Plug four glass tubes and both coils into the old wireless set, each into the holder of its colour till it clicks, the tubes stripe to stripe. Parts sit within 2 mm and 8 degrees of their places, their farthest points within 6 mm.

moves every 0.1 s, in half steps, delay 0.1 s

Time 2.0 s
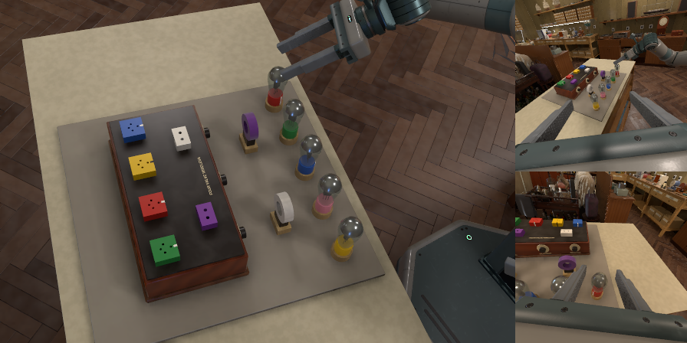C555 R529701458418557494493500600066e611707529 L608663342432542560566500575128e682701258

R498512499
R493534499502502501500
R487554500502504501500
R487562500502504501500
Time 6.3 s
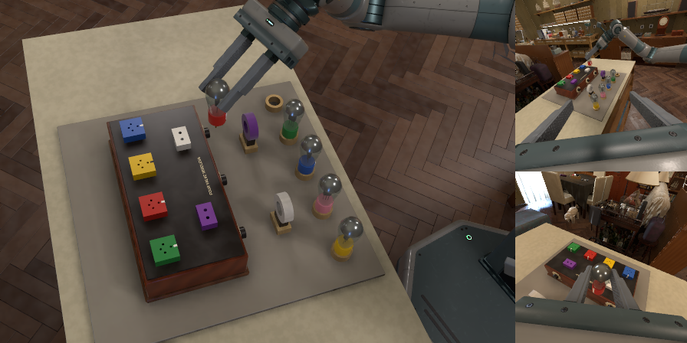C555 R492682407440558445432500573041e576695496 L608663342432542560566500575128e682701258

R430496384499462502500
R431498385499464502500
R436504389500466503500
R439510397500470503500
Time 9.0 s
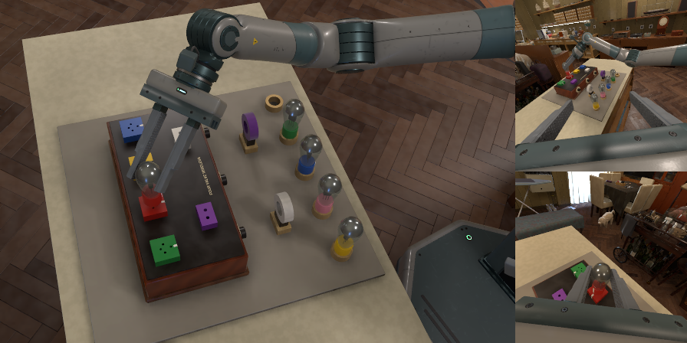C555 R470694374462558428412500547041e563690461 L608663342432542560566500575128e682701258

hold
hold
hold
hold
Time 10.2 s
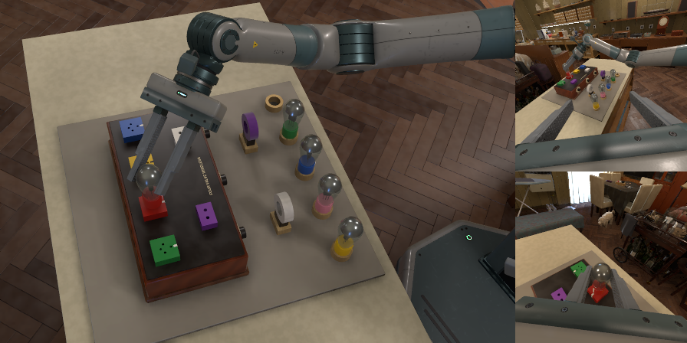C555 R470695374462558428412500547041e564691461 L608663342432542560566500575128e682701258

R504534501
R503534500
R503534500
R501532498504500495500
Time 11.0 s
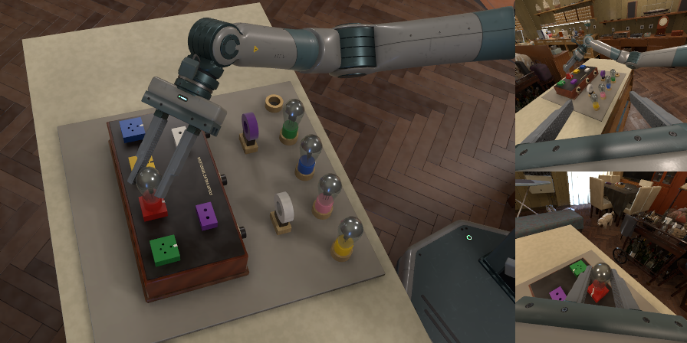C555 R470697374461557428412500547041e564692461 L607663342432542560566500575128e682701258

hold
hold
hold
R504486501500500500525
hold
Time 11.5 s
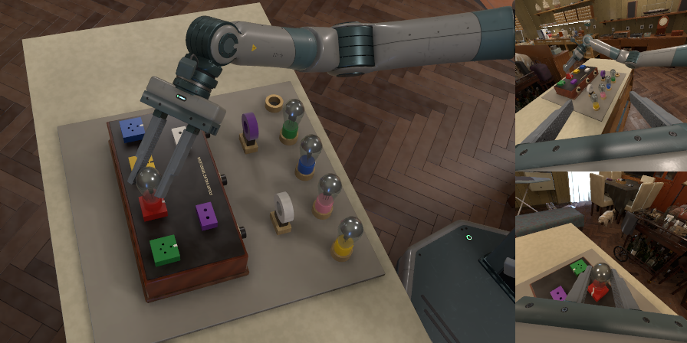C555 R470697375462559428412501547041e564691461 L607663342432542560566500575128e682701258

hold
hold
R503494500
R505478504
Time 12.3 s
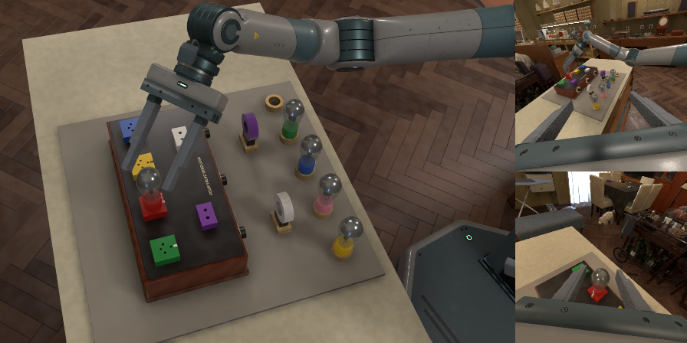C555 R471687376462559428412501547066e562685462 L608663342432542560566500575128e682701258

R506478505
hold
hold
hold
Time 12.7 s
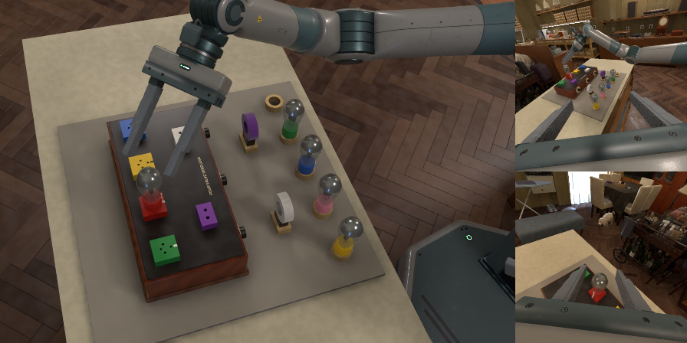C555 R472682377462559428412501547066e562684462 L608663342432542560566500575128e682701258

R537492496504490501500
R575488494508480499500e500506503
R611486490513468497500e502506510
R631488488514460496500
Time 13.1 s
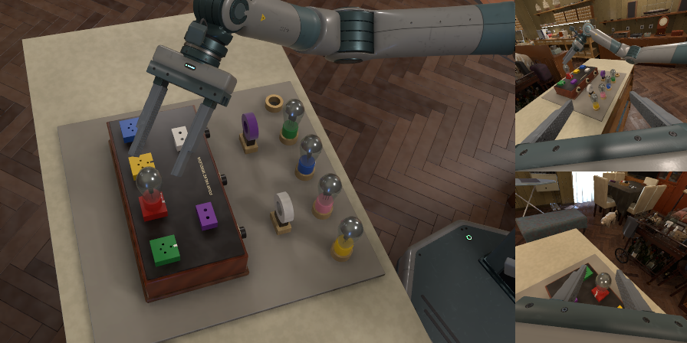C555 R479681376467561428409499541066e562685464 L608663342432542560566500575128e682701258

R642496487514456496500
R648504486512454494500
R649512487508454496500
R648518486505454497500
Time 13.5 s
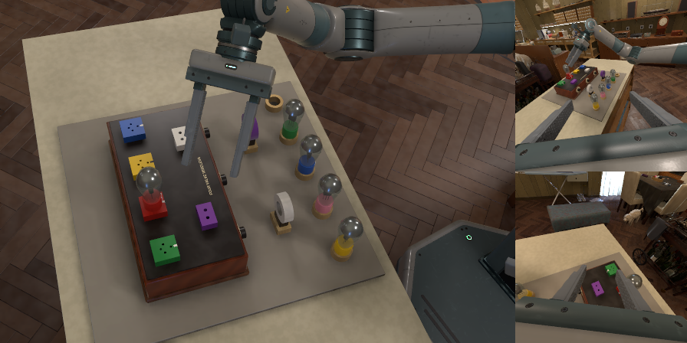C555 R502681374487567427401499517066e564687467 L608663342432542560566500575128e682701258

R648526486500454497500
R645534486498456496500e519554508
R644542488494456495500
R641548488491456495500
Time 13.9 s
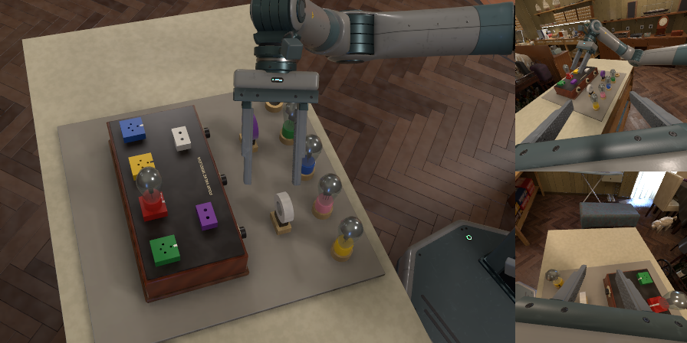C555 R527686371506567426400500491066e567696470 L608663342432542560566500575128e682701258

R637554487488458496500
R631558488485460496500
R617554489484464495500
R596546493485470496500
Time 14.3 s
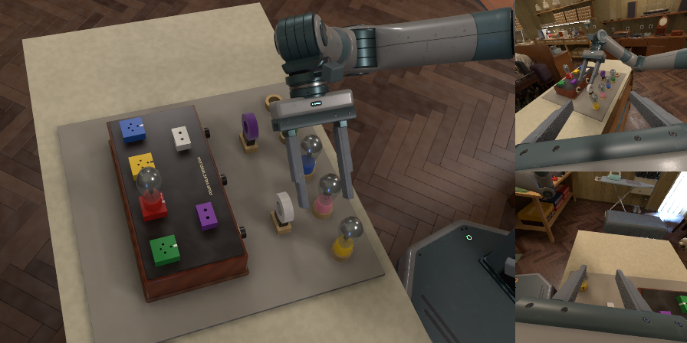C555 R550696369525562426405500468066e573708473 L608663342432542560566500575128e682701258

R563528495490480497500
hold
R511502499
hold
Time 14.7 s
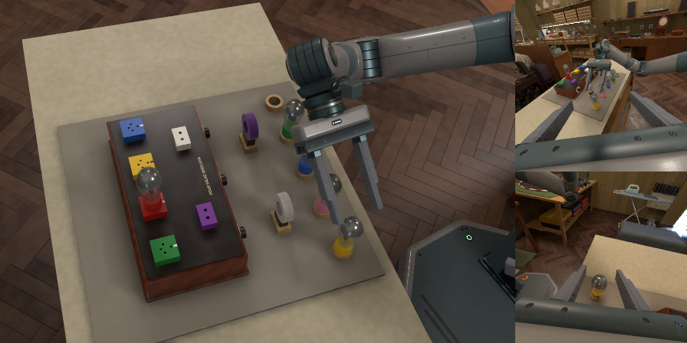C555 R560701368535557425409499458066e576712474 L608663342432542560566500575128e682701258

hold
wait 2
R502500501
hold
hold
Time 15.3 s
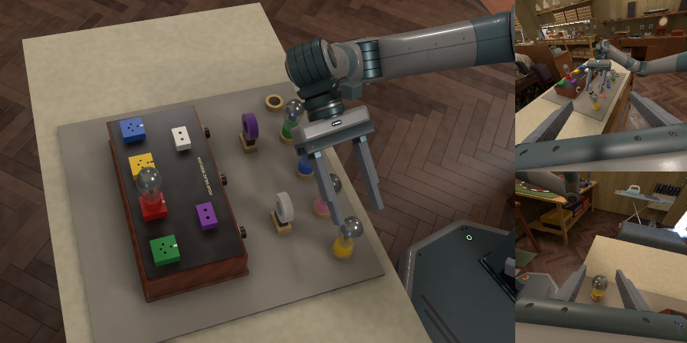C555 R560701368535557426410500457066e576712474 L608663342432542560566500575128e682701258

hold
R503522497500502500500
R503544493
R505562491500504500500e524536499
R503562490500506500500
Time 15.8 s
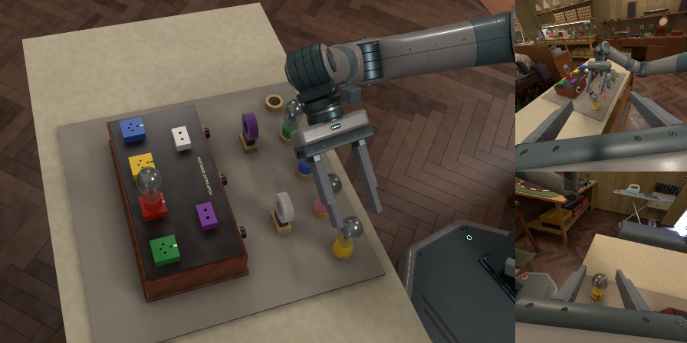C555 R560706367534557425409500458066e578716474 L608663342432542560566500575128e682701258

R503552493
R505536494
R504518495
R504508498
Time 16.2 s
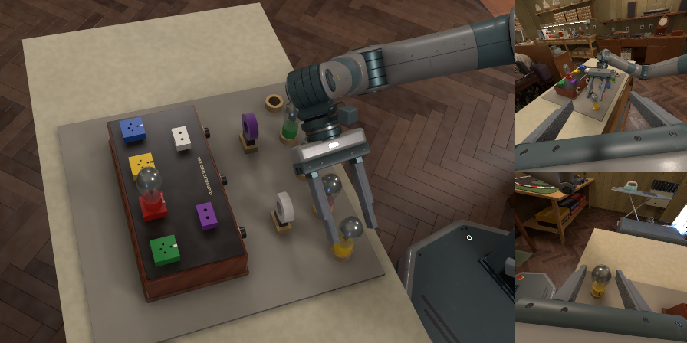C555 R560714365533557425408500460066e581720475 L608663342432542560566500575128e682701258

hold
R502498501500500500460
R502498501500500500460
R502498501500500500460
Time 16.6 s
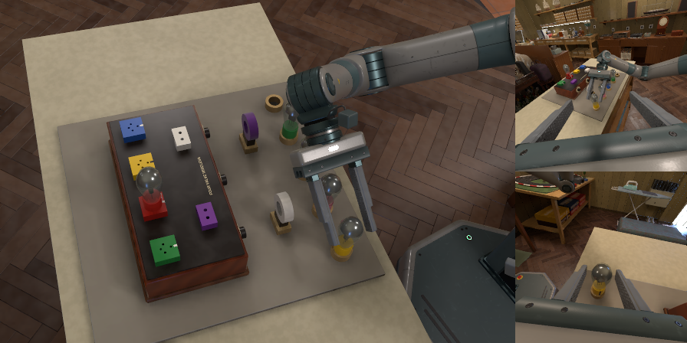C555 R560715365533557425408500460042e581720475 L608663342432542560566500575128e682701258

R503498500500500500490
R503498500500500500490
R503498500502500501490
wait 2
R502498501
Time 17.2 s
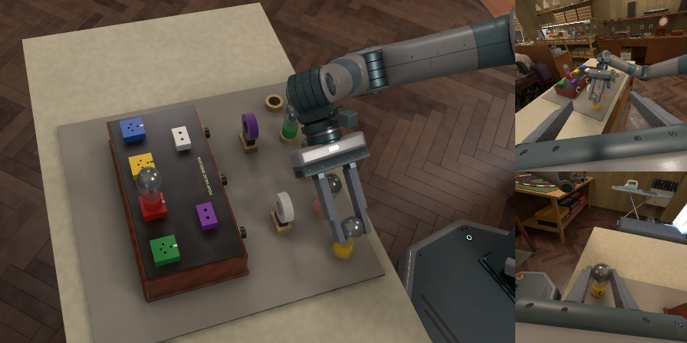C555 R560715365532558425408500460041e581720475 L608663342432542560566500575128e682701258

hold
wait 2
R502480501
R499458502500502500500
R485436503500514500500
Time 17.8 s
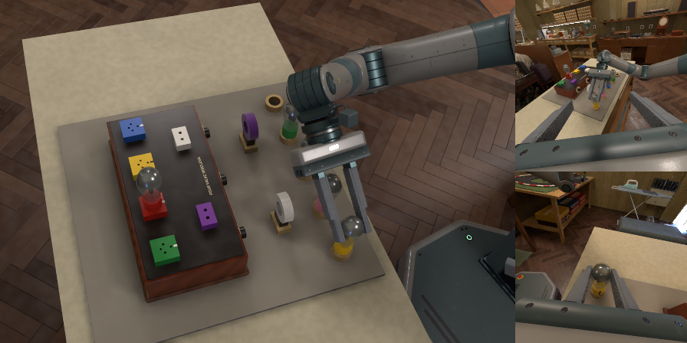C555 R560713365532558425408500461041e580719475 L608663342432542560566500575128e682701258

R467426506500526500500
R453422511499538502500
R444424511497544500500
R442428512497546500500e487474513
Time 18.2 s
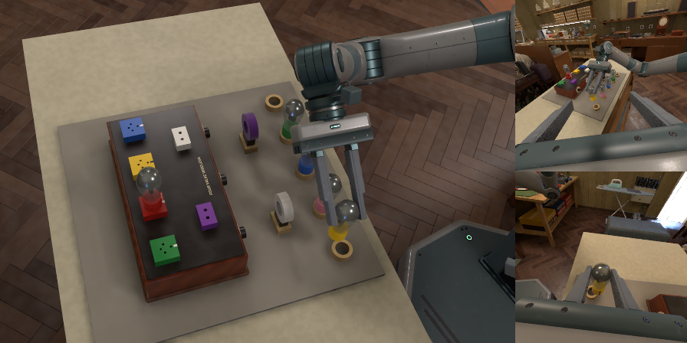C555 R553700367517558420402500479041e577713477 L608663342432542560566500575128e682701258

R439432515498546499500e487474510
R435438517500546500500e485472506
R431446519500548500500
R427454520500548500500
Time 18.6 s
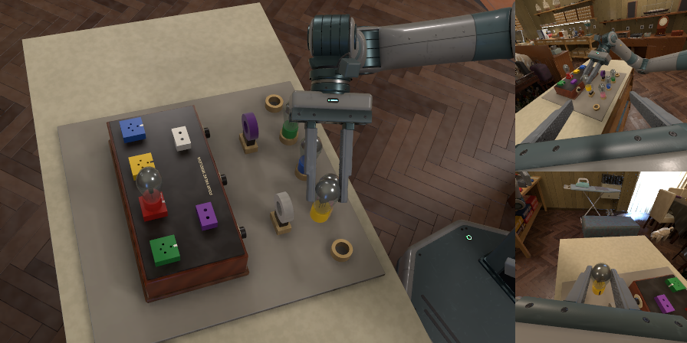C555 R541690369494558418400500507041e575708479 L608663342432542560566500575128e682701258

R424462521500548500500
R421470524499548502500
R419476524499548502500
R416484527500548500500
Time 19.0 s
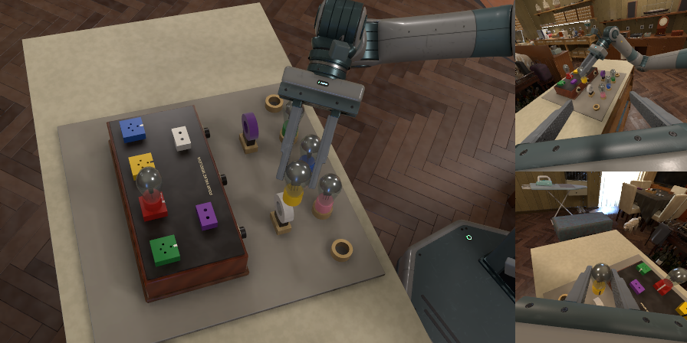C555 R527684374471557423406501535041e573704480 L608663342432542560566500575128e682701258

R412488529502546501500
R411492531502546501500
R411494531502548501500
R412494532500548500500e490496468
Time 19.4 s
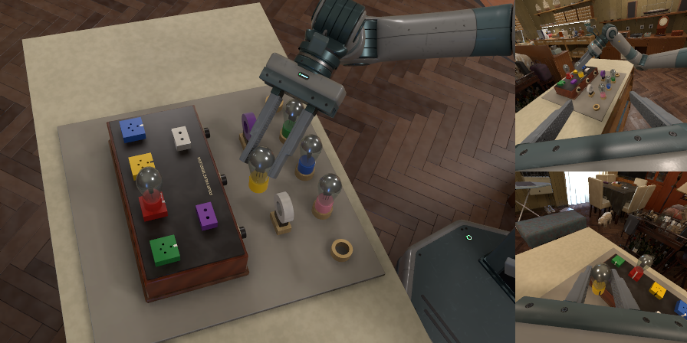C555 R511683379451558435420500560041e571702478 L608663342432542560566500575128e682701258

R412492532499548502500
R415494532499548502500
R414494533502548501500
R414494533502548501500
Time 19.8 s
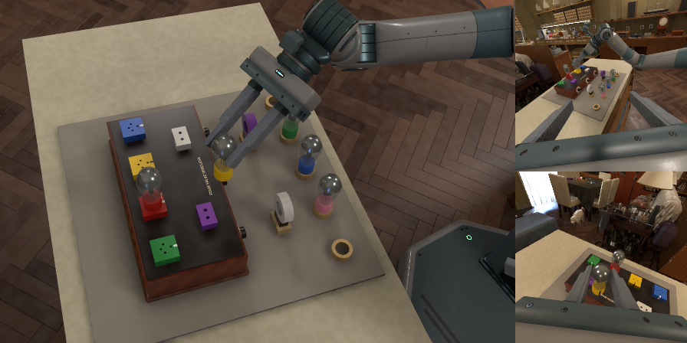C555 R495682385435558451440501580041e569701473 L608663342432542560566500575128e682701258

R415494534502548501500
R415496534500548500500
R413500535500548500500
R407506538500548500500e483468458
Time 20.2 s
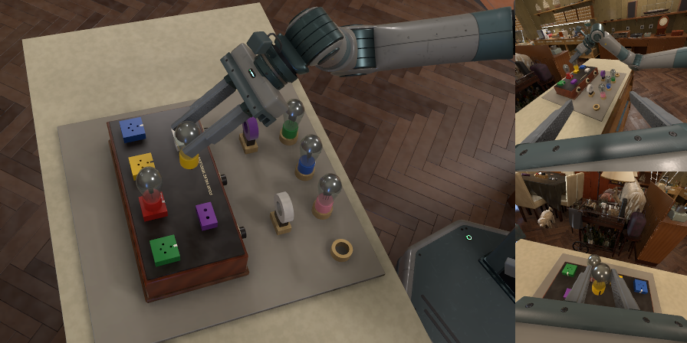C555 R480682391424558471465501594041e566697465 L608663342432542560566500575128e682701258

R406510537502546501500e480452471
R413512538502540501500e478440482
R427512533502534501500e482442488
R453506523e488460493
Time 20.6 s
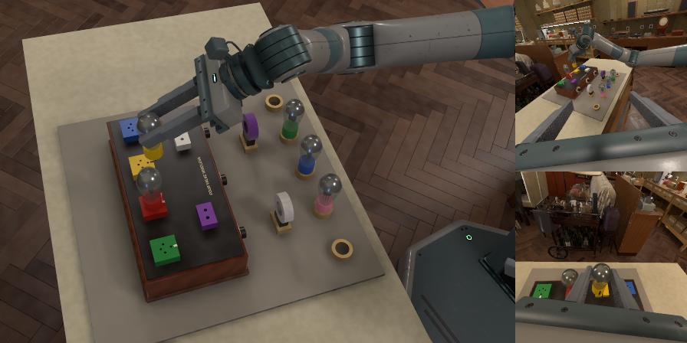C555 R464684397419558492490500599041e563688461 L608663342432542560566500575128e682701258

R480502512499510502500e494480495
hold
hold
R503498500
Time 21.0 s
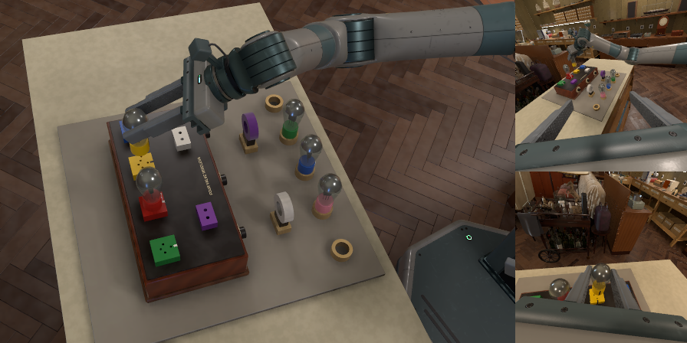C555 R461685398418558495494500600041e562686461 L608663342432542560566500575128e682701258

R503502500
R502520501e501500508
R502538501498498499500e502500520
R502540501e501498521
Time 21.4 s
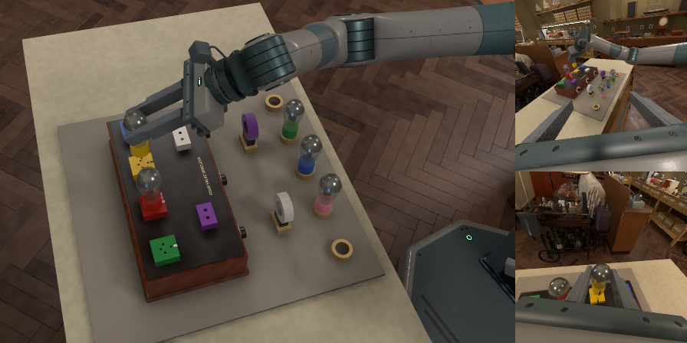C555 R461688398418558495494500600041e563686463 L608663342432542560566500575128e682701258

R502530501e500496516
R502518501e500494510
R503512500e499492507
R504510501
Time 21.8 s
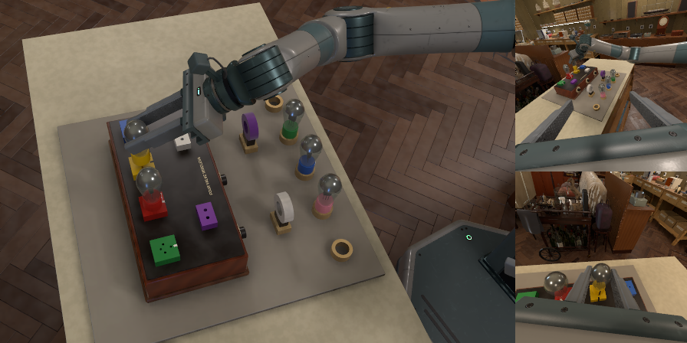C555 R461693398419558494494501600041e563685466 L608663342432542560566500575128e682701258

R504508501
R503506500
hold
hold
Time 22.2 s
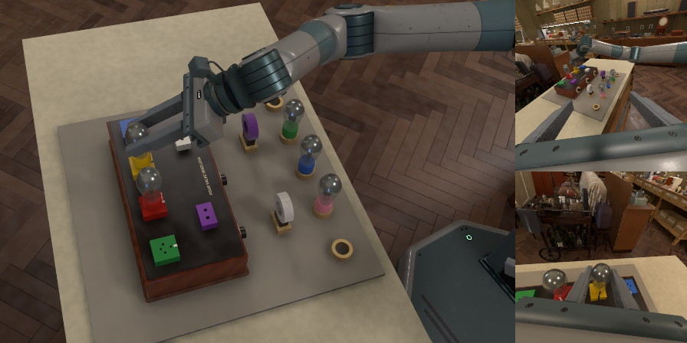C555 R461695398419558494494501600041e563685467 L608663342432542560566500575128e682701258

hold
hold
hold
R504496501
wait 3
R503508500
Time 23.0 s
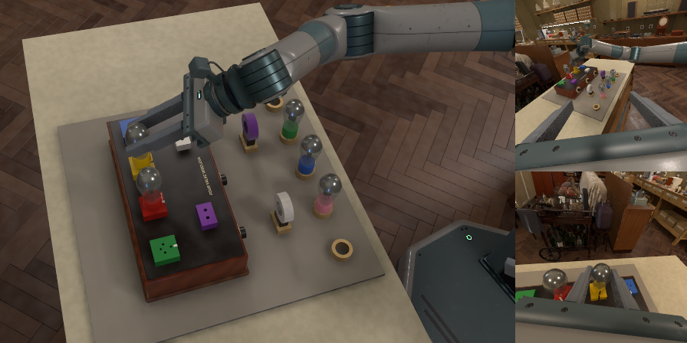C555 R461695398419558494493501600041e563685467 L608663342432542560566500575128e682701258

R503522500
R503534500
R503534500
R502538501
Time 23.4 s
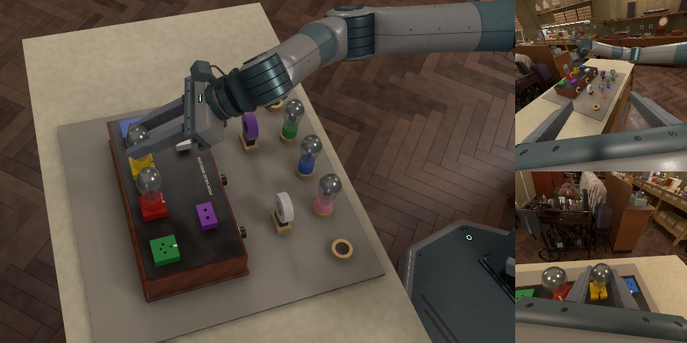C555 R461696398417556494494501600041e564687468 L608663342432542560566500575128e682701258

R502534501
R502520501
R503506500
R503498500
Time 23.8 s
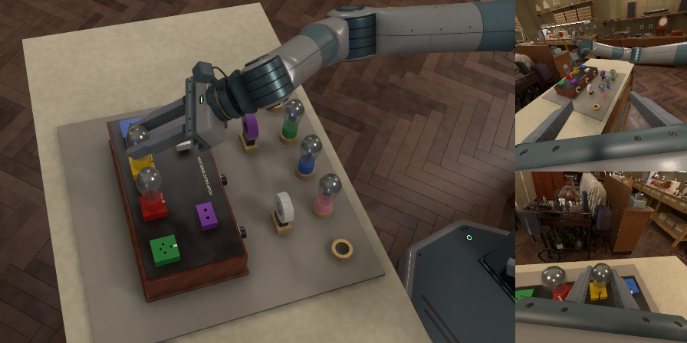C555 R461696398417556494494501600041e564687467 L608663342432542560566500575128e682701258

R503492500
hold
hold
hold
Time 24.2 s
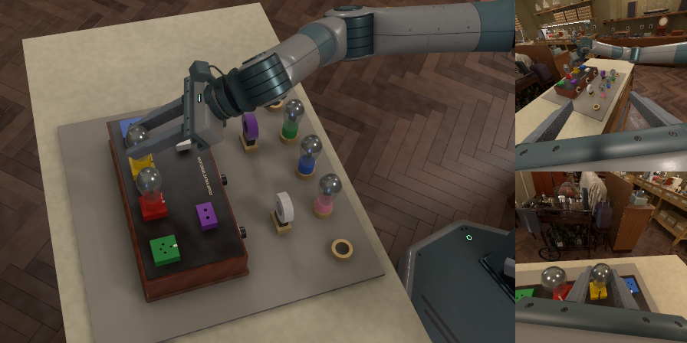C555 R461696398419558494493501600041e563686467 L608663342432542560566500575128e682701258

R503492500500500500525
hold
hold
hold
R504490501
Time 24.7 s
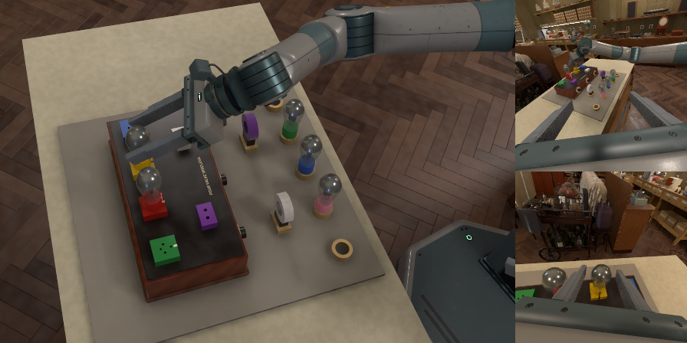C555 R461696398419558494493501600066e563686467 L608663342432542560566500575128e682701258

R507474501
R513448503
R519420502
R519422502
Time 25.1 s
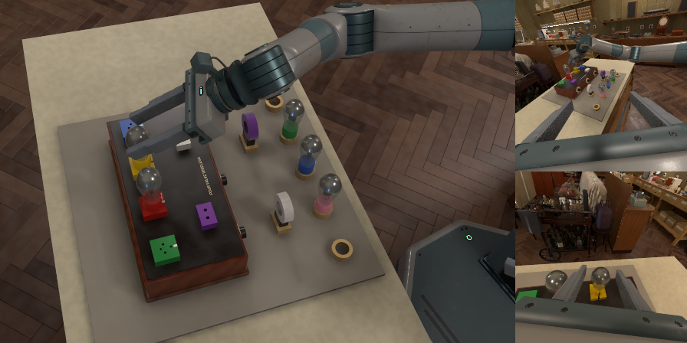C555 R463689399419558494494501600066e562683467 L608663342432542560566500575128e682701258

R514446501
R507478501
hold
hold
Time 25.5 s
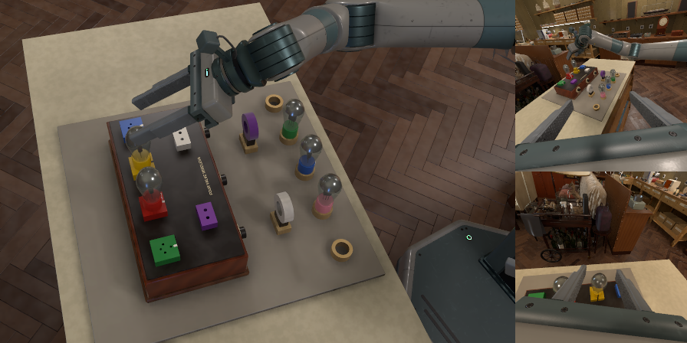C555 R464682399419558494493501600066e562680466 L608663342432542560566500575128e682701258

hold
R533504506500494500500
R567512513500484500500
R597520520500476500500
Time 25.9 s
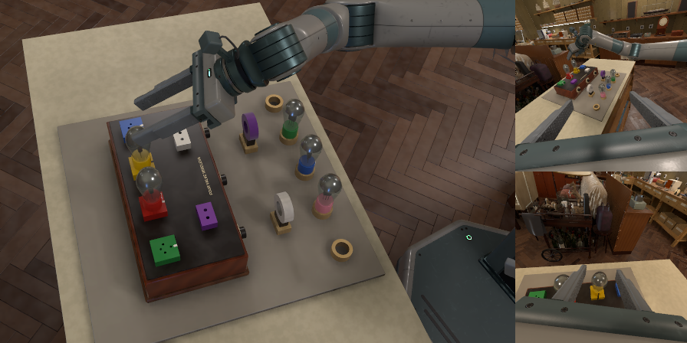C555 R468683399419558491490501599066e563681471 L608663342432542560566500575128e682701258

R615524524500472500500
R623528523500470500500
R626528522500470500500
R626528522500470500500
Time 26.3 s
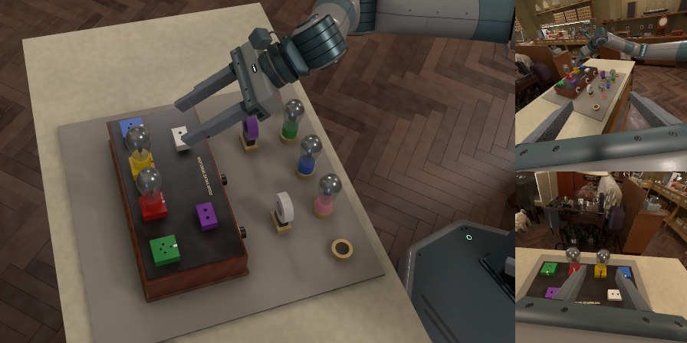C555 R488688403421557478473501596066e569686489 L608663342432542560566500575128e682701258

R626528522501470498500e548496603
R628528524501468498500e554486608
R629528522501468498500e556478605
R629528522500468500500
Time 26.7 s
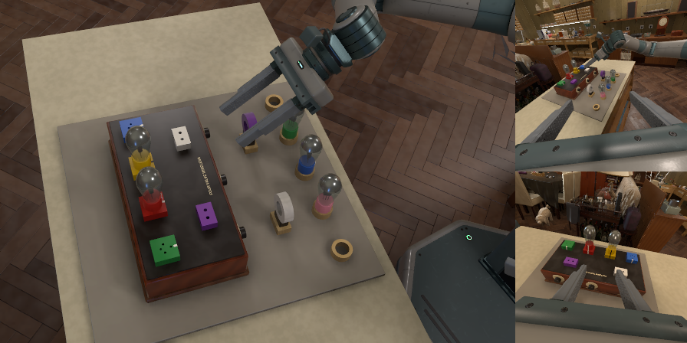C555 R510693407426557464457500590066e579684508 L608663342432542560566500575128e682701258

R629528522500468500500
R629530522501468498500
R629528522501470498500
R616524519501472498500
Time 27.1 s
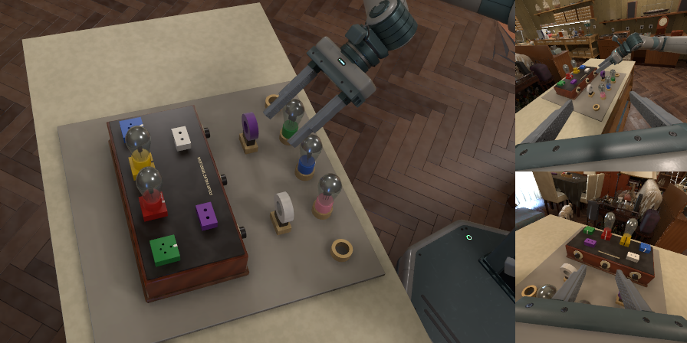C555 R531698411434557452441500581066e591677525 L608663342432542560566500575128e682701258

R597520517501476498500
R564512510
hold
hold
